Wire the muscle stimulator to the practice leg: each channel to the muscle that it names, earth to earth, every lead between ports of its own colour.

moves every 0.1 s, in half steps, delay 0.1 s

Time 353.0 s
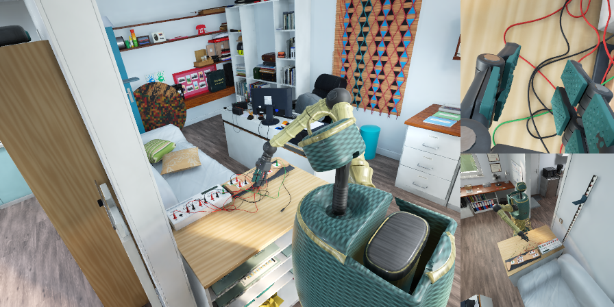C529 R521739585457587476451500587044e626611559

R574526445481490531500e618558510
R575530447479490530500e609566510
R571534450479490530500e596570507
R565540452479490530500e598588508
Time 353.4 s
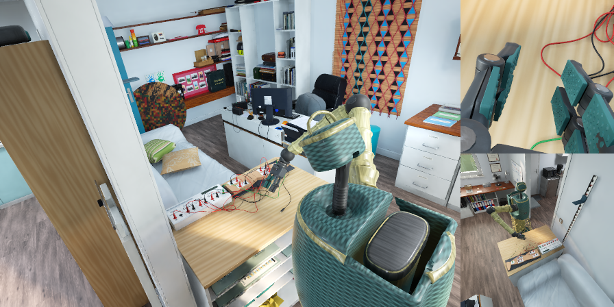C529 R537745573441570461445500583044e652622561

R562548454479490530500
R562554459477490529500
R551560469477490529500
R535558478478490527500
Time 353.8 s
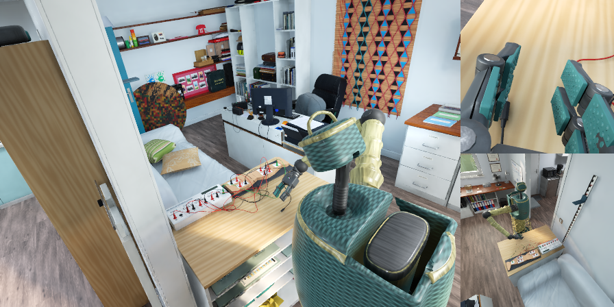C529 R551756564431548447439500579044e673645563

R521548487482492520500e513578514
R510532494488494514500e494548515
R502516496493498508500e495526509
hold
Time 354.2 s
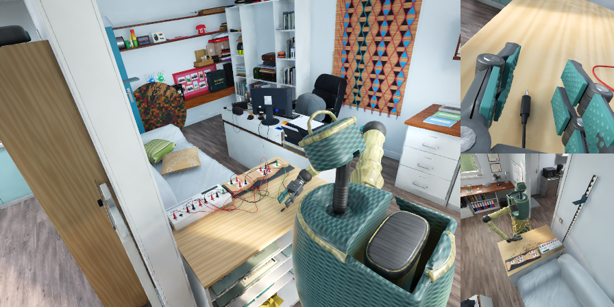C529 R555765562428531438435500576044e679664566

R499500497500500500500
R498498499
R499500502500500500480
R497512501500494500500
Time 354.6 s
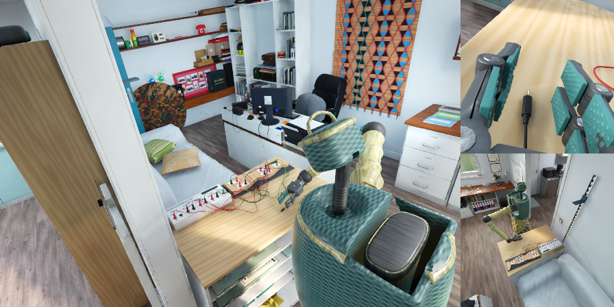C529 R555765562428531438435500576044e679665566

R493528501500486500500
R491536500500486500500
R494534499
R501524498
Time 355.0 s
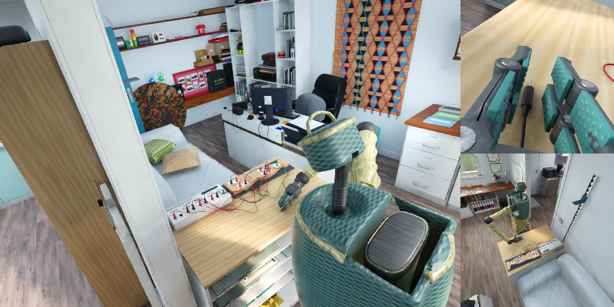C529 R554771562433530433429500571024e671665570

R503516499
R498510499500500500500
hold
R498504499500500500490
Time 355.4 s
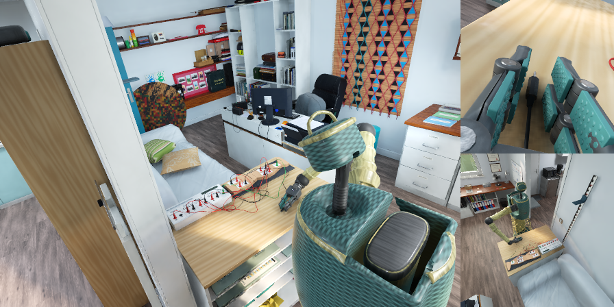C529 R554774562433530432429500571024e668667572

R498504499500500500490
R498504499500500500476
hold
hold
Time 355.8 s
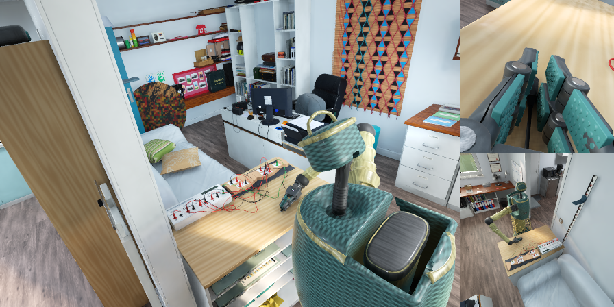C529 R554774562433529432429500570011e668667572

hold
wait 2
R500484500
R500460504500502500500
R502426517500504500500
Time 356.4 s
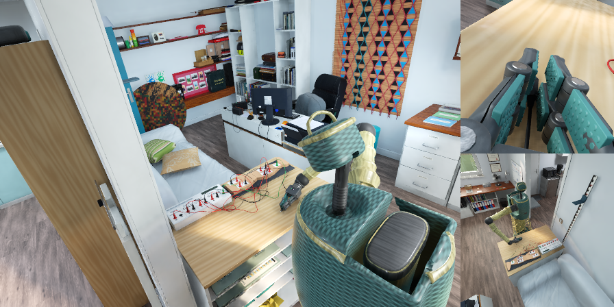C529 R554772563432530432429500571011e668667572

R506406531499504502500e550468468
R507400545498504504500e547474469
R507404554496504503500e535474474
R507406561496504503500e526472478
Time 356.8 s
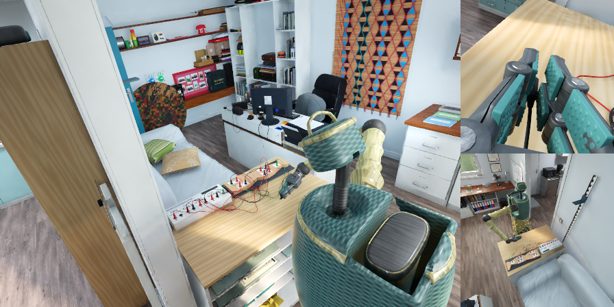C529 R556753571430528435432500573011e678661565

R508408564498504504500e516476484
R506410567498504504500e512478486
R506412567496504503500
R505412569496504503500
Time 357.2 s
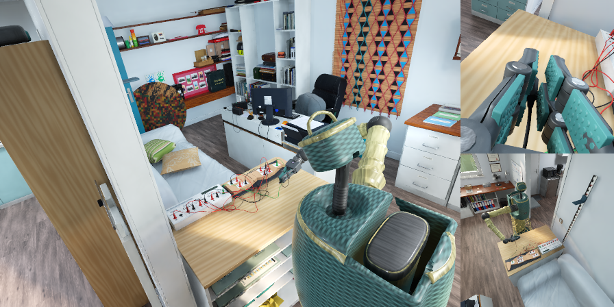C529 R557733585427526437434500576011e682655561

R505412569498506504500
R506412567498506504500
R504412566498504504500
R502412567498504504500e486478501
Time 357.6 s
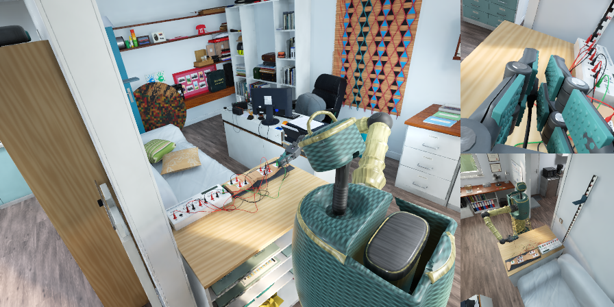C529 R559714600424524439437500578011e682649560

R502412567499506502500e486480501
R504410564499506502500
R501408560498506504500
R498408561498504504500
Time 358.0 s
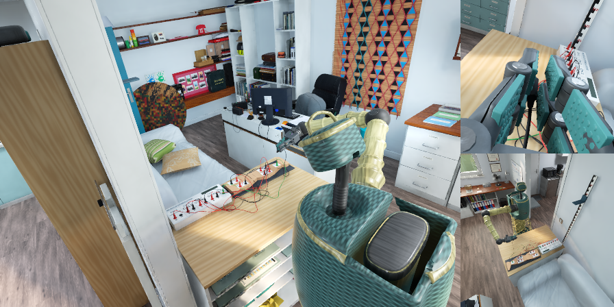C529 R560695615422522442440500580011e678644560

R497408560496504503500
R494404556498506504500
R494402552498506504500
R496400548498506504500
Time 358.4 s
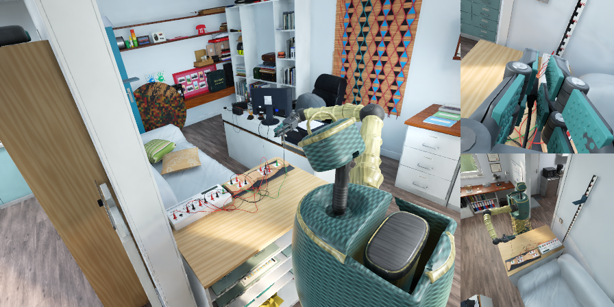C529 R560674628419520444443500582011e671637561

R492400548498506504500
R489400544498506504500
R488398539
R486396533498504504500
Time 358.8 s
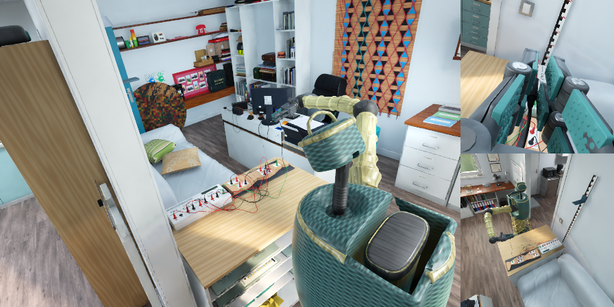C529 R559653639417518447446500584011e662631562

R484392530498506504500
R480392523498506504500
R479392518498506504500
R475392512498506504500
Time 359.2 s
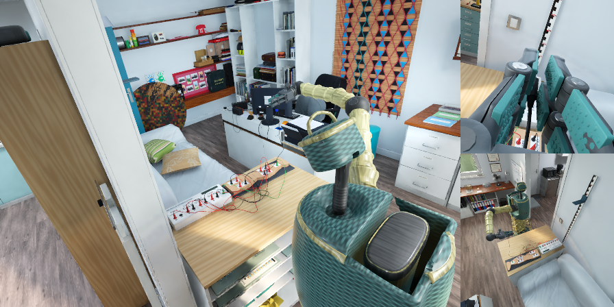C529 R555630646415516450449500586011e652625563

R474392506498506504500
R470392497498506504500
R465392490498504504500
R461394483498504504500
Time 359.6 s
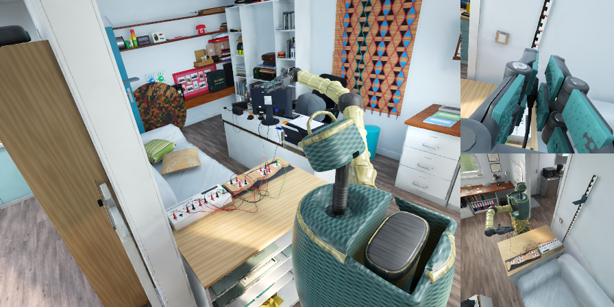C529 R550607647413513453453500588011e642619562

R458398477498506504500
R455402466498506504500
R454406459498506504500
R453420456498506504500
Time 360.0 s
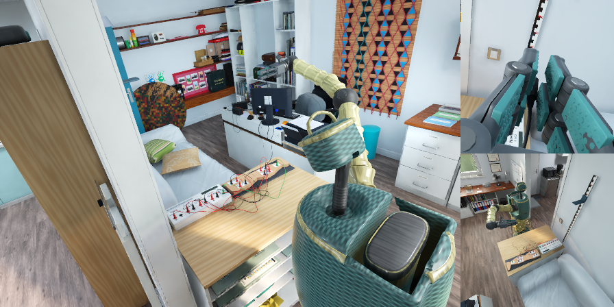C529 R540585642411511456456500590011e634612559

R456436460
R469458469499504502500
R481474480
R493488492501502503500
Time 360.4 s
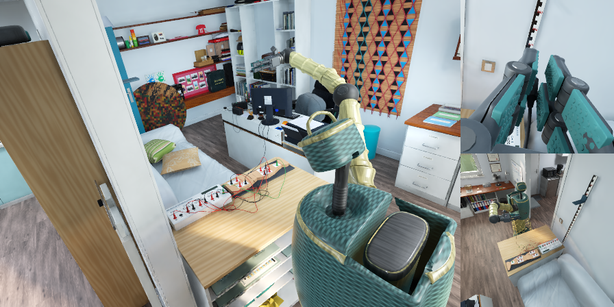C529 R532573634409510459459500591011e632605554

hold
R498500499
hold
hold
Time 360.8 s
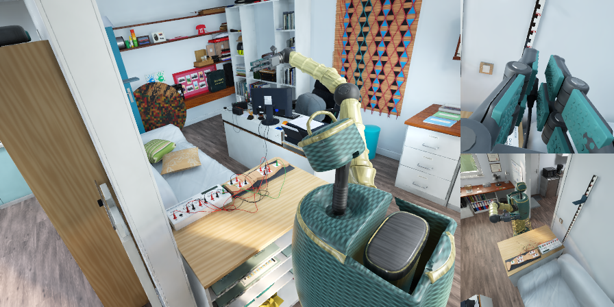C529 R532572634409509459459500591011e633604553

hold
R499498497
R499498497
hold
